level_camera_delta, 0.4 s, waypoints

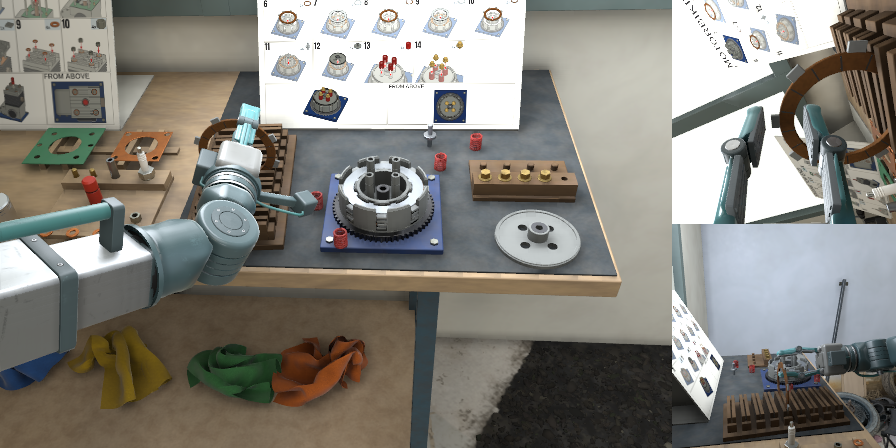R -147 465 728, 2 1 100, -38 92 0, 33. Base. Camera 581, -3 66 75, 100 5 0

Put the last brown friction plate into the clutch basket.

R500500500500500500467 B500500500
